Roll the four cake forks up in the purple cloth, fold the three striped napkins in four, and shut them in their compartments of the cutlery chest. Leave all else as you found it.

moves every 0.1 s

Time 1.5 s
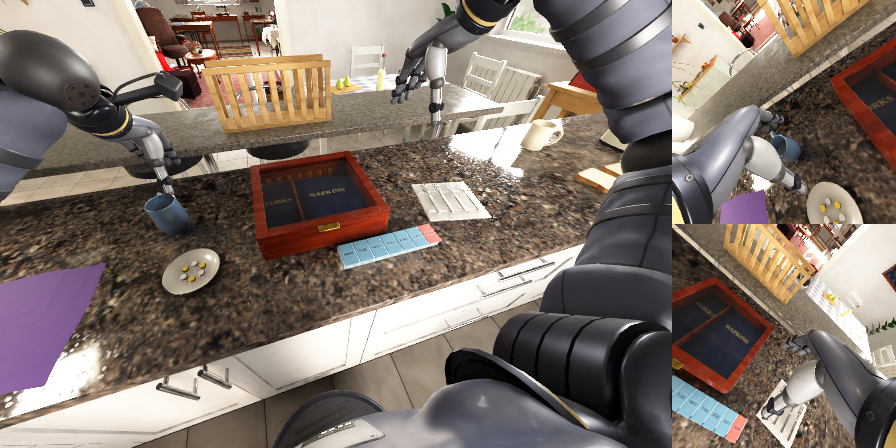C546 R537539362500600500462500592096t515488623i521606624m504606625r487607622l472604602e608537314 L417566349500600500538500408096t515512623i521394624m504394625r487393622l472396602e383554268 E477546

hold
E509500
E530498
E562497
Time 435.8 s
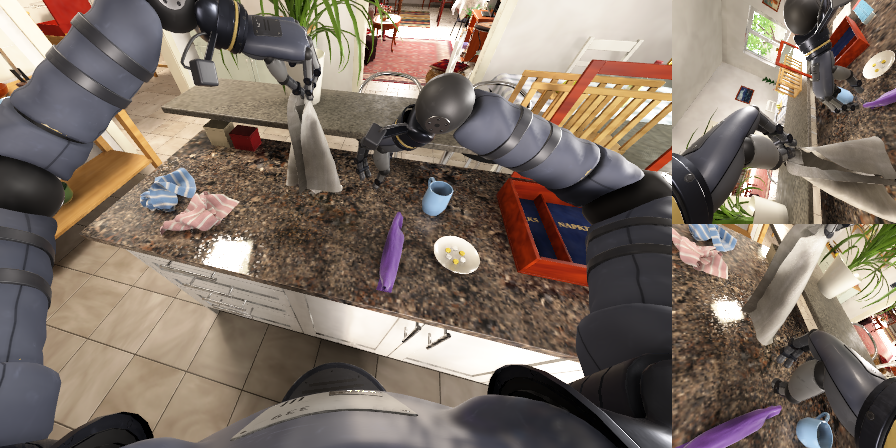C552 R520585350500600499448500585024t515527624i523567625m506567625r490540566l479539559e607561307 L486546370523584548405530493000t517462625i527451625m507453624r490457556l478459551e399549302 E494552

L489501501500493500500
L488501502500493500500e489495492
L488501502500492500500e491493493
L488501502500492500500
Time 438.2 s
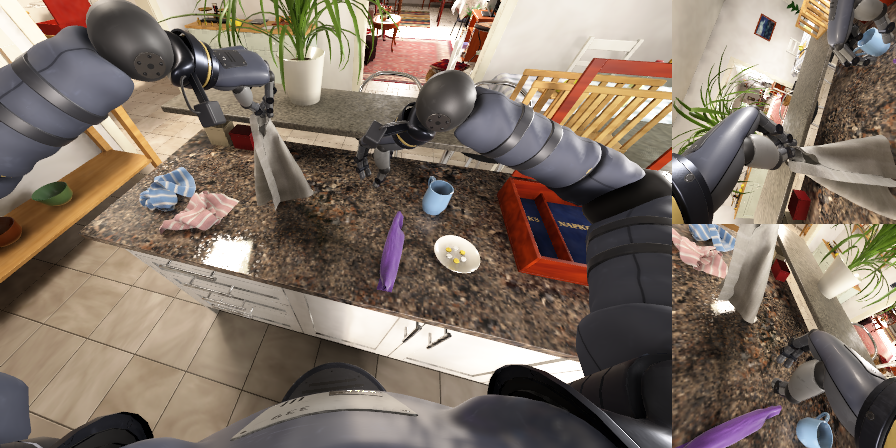C552 R520584350500600499448500585024t515527624i523567625m506567625r490540566l479539559e607560307 L465555369497585553421530447000t517461625i527451625m506455623r490457556l478459551e384547290 E494552

L503510491
L503509491
L503510490
L503509491
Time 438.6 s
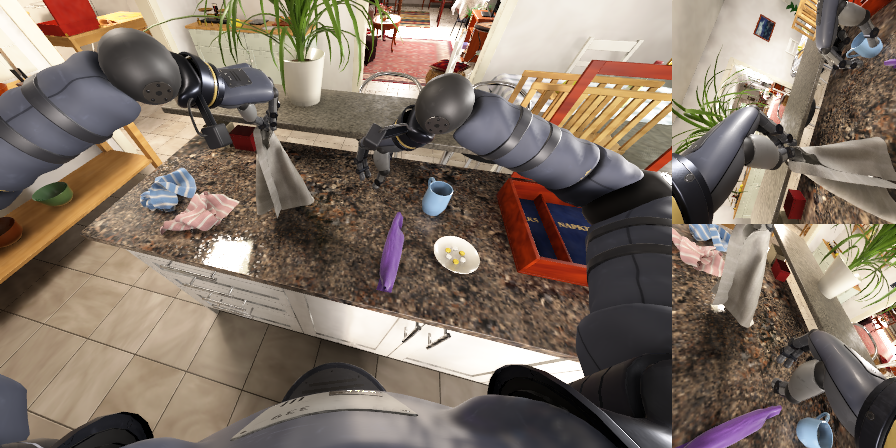C552 R520585350500600499448501585024t515527624i523567625m506567625r490540566l479539559e607561307 L466560365497585553421530447000t517461625i527451625m506455623r490457556l478459551e382549288 E494552

L504510491
L503509491
L503509491
L503509491
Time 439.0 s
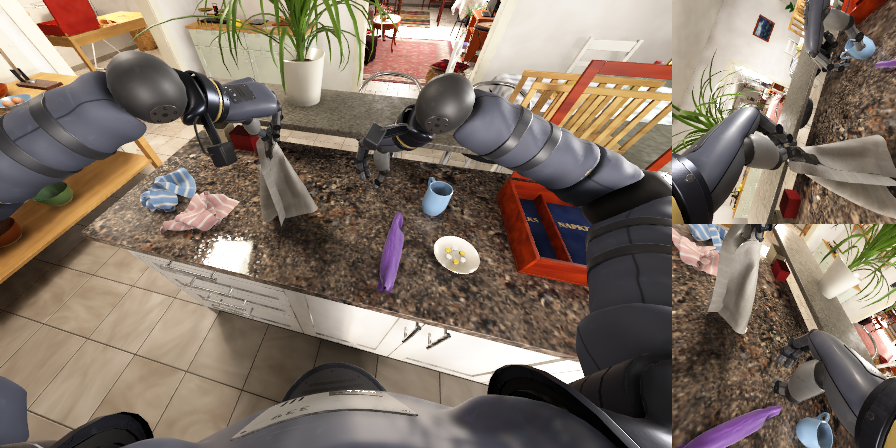C552 R520585350500600499448500585024t515527624i523567625m506567625r490540566l479539559e607561307 L467564361497585553421530447000t517461625i527451625m506455623r490457556l478459551e381551287 E494552

L503510491
L503510491
L503509491
L503509491
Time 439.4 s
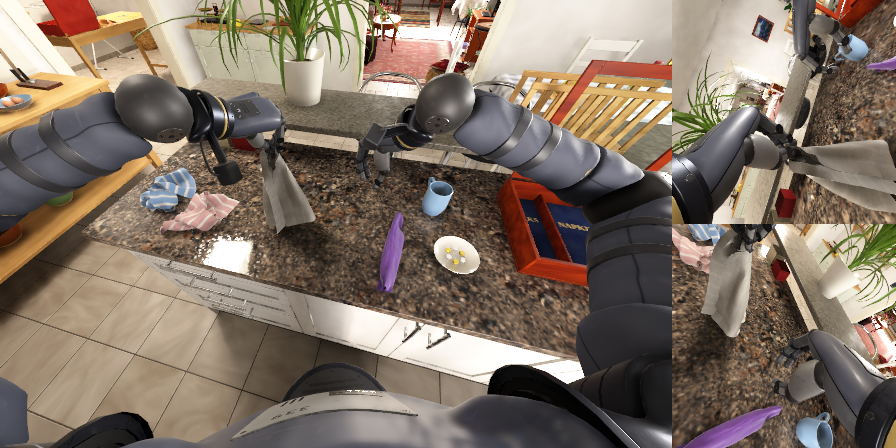C552 R520585350500600499448500585024t515527624i523567625m506567625r490540566l479539559e607561307 L469569357497585553421530447000t517461625i527451625m506455623r490457556l478459551e380553286 E494552

L503509491
L503509491
L504509491
L504510491
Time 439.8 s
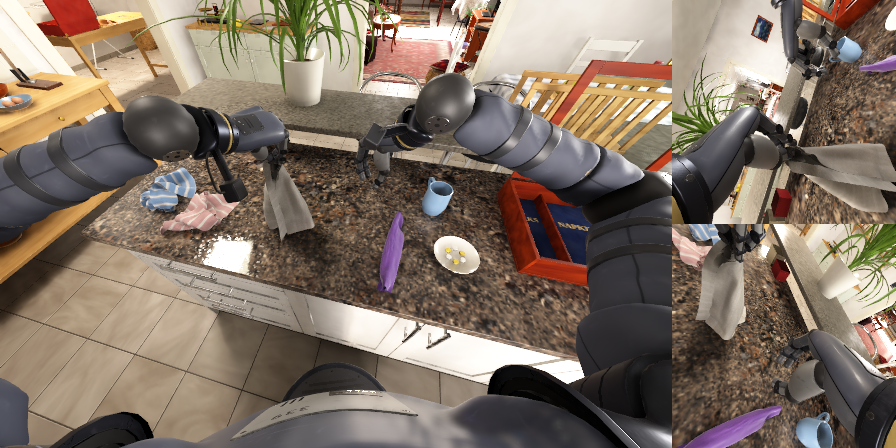C552 R520585350500600499448500585024t515527624i523567625m506567625r490540566l479539559e607561307 L470573353497585553421530447000t517461625i527451625m506455623r490457556l478459551e380555285 E494552

L503510490
L503509491
L503509491
L502507493
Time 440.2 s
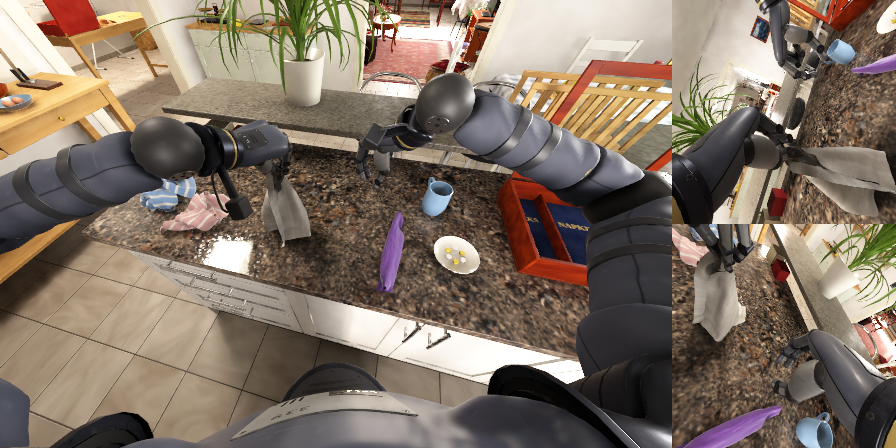C552 R520585350500600499448500585024t515527624i523567625m506567625r490540566l479539559e607561307 L471577349497585553421530447000t517461625i527451625m506455623r490457556l478459551e379557284 E494552

L502505495
L501503497
hold
hold
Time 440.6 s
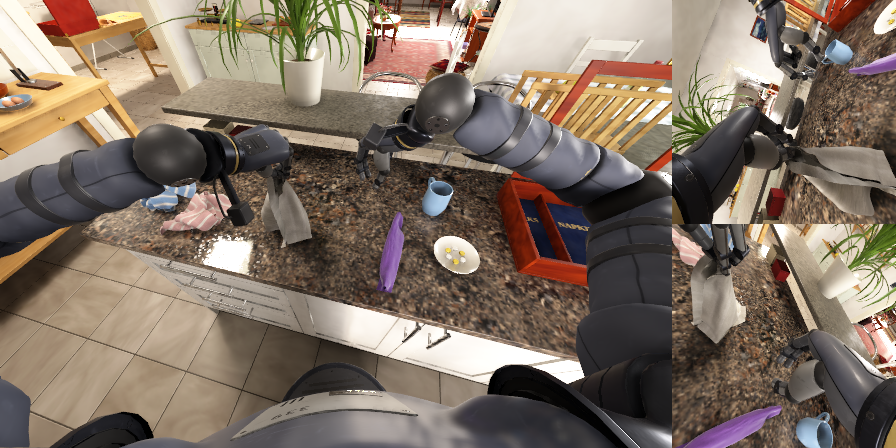C552 R520585350500600499448500585024t515527624i523567625m506567625r490540566l479539559e607561307 L472578348497585553421530447000t517461625i527451625m506455623r490457556l478459551e379558284 E494552

hold
hold
hold
hold
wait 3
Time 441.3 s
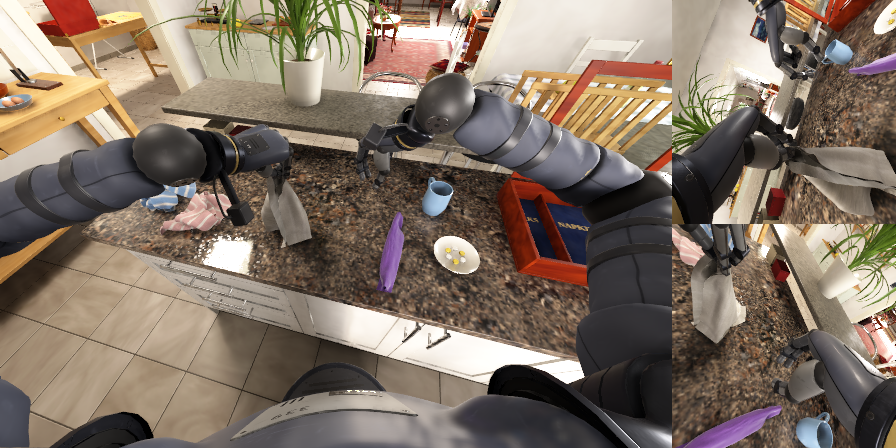C552 R520585350500600499448500585024t515527624i523567625m506567625r490540566l479539559e607561307 L472578348497585553421530447000t517461625i527451625m506455623r490457556l478459551e379558284 E494552

hold
L500500500
L498502500499501501500
L497505501498501501500
L494508502497502501500
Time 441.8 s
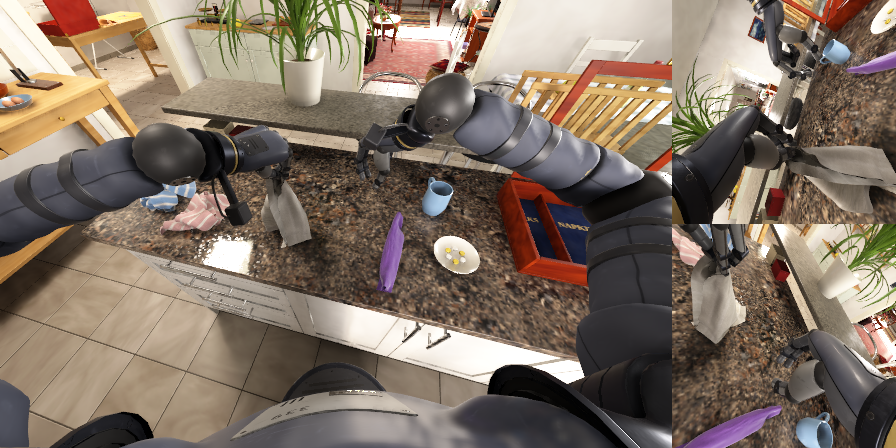C552 R520585350500600499448500585024t515527624i523567625m506567625r490540566l479539559e607561307 L471579348497585552420529448000t517461625i527451625m506455623r490457556l478459551e379558284 E494552

L492510502496503501500
L492510501496503501500
L492510501496503501500e495497494
L492510503496503501500
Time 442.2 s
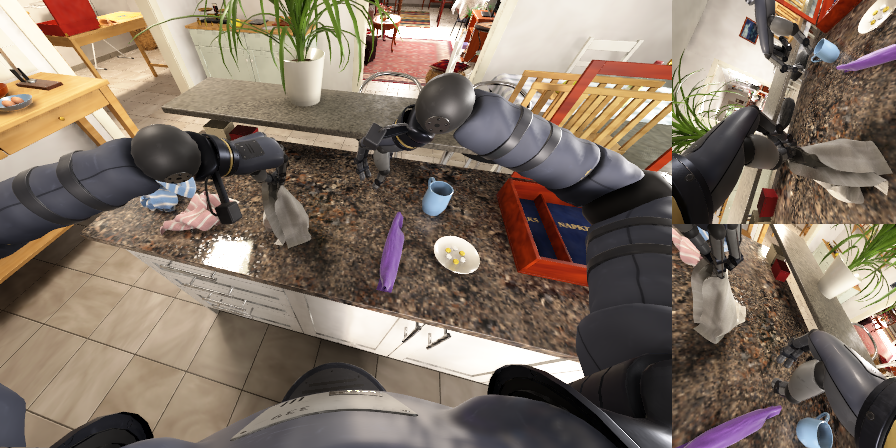C552 R520585350500600499448500585024t515527624i523567625m506567625r490540566l479539559e607561307 L468583349497588547417524450000t517461625i527451625m506455623r490457556l478459551e377558281 E494552

L492510504496503501500
L493510505497503501500
L493510506496502501500
L493509507496502500500
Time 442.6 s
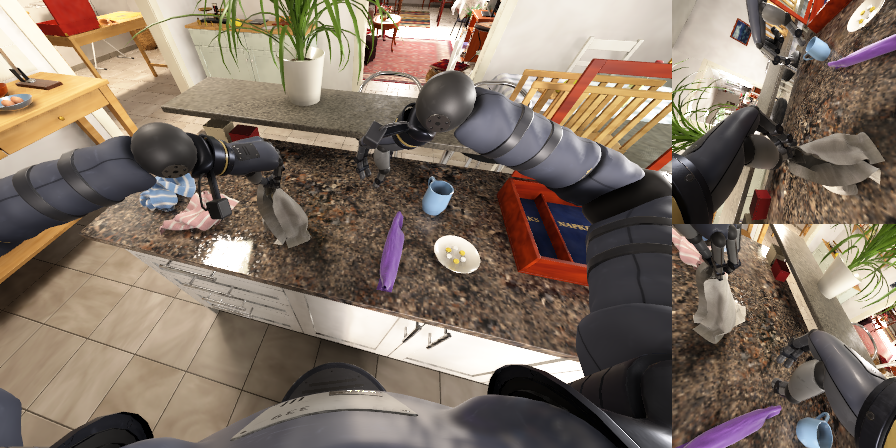C552 R520584350500600499448500585024t515527624i523567625m506567625r490540566l479539559e607560307 L464587351498591542415520452000t517461625i527451625m506455623r490457556l478459551e376558280 E494552

L493509507496502500500
L493509507496502500500
L493509508496502500500
L493509508497502500500
